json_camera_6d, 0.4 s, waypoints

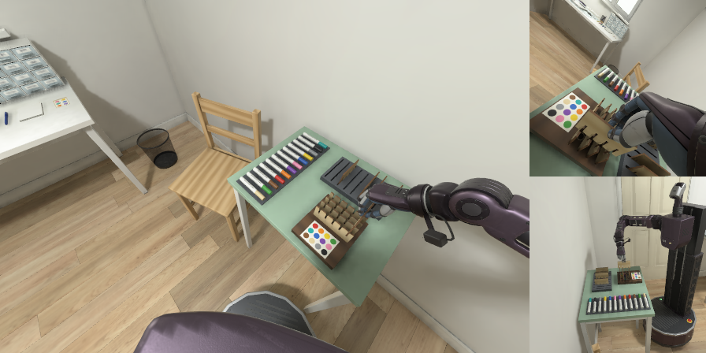R 257 92 480, -8 60 80, -68 -62 40, 0, tips 13 33 104, 20 45 105, 5 45 105, -9 35 47, -18 35 43. Base. Camera 569, 0 -61 -79
{"arm": {"position": [0.257, 0.092, 0.480], "rotation": [-0.733, 0.506, -0.454, -0.675, -0.619, 0.401], "gripper": 0.000, "thumb": [0.013, 0.033, 0.104], "index": [0.020, 0.045, 0.105], "middle": [0.005, 0.045, 0.105], "ring": [-0.009, 0.035, 0.047], "little": [-0.018, 0.035, 0.043]}, "base": [0.000, 0.000, 0.000]}

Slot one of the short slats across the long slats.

{"arm": {"position": [0.257, 0.099, 0.489], "rotation": [-0.733, 0.505, -0.455, -0.675, -0.620, 0.401], "gripper": 0.000, "thumb": [0.014, 0.046, 0.099], "index": [0.018, 0.039, 0.102], "middle": [0.005, 0.039, 0.101], "ring": [-0.009, 0.036, 0.047], "little": [-0.018, 0.035, 0.043]}, "base": [0.000, 0.000, 0.000]}
